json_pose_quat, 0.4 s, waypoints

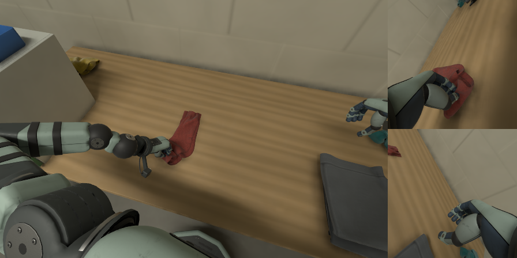R 575 -235 253, -1 -1 -100, 90 43 -1, 36, tips 13 15 104, 18 63 106, 3 63 105, -11 64 102. L 359 272 30, 3 -1 -100, -93 37 -3, 0, tips 12 -38 101, 16 -49 105, 2 -48 104, -11 -44 102. Base. Head 26 54. Camera 119 33 651, 52 25 -82, 43 -90 0
{"right": {"position": [0.575, -0.235, 0.253], "rotation": [0.002, -0.532, -0.847, 0.004], "gripper": 0.036, "thumb": [0.013, 0.015, 0.104], "index": [0.018, 0.063, 0.106], "middle": [0.003, 0.063, 0.105], "ring": [-0.011, 0.064, 0.102]}, "left": {"position": [0.359, 0.272, 0.030], "rotation": [0.010, -0.560, 0.828, -0.013], "gripper": 0.000, "thumb": [0.012, -0.038, 0.101], "index": [0.016, -0.049, 0.105], "middle": [0.002, -0.048, 0.104], "ring": [-0.011, -0.044, 0.102]}, "base": [0.000, 0.000, 0.000], "head": [0.450, 0.951]}

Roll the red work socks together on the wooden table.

{"right": {"position": [0.575, -0.236, 0.252], "index": [0.018, 0.063, 0.105], "ring": [-0.010, 0.064, 0.102]}, "left": {"position": [0.371, 0.269, 0.046], "rotation": [-0.055, -0.586, 0.805, 0.074], "thumb": [0.017, -0.065, 0.084], "index": [0.017, -0.028, 0.094], "middle": [0.003, -0.039, 0.100]}, "head": [0.449, 0.950]}
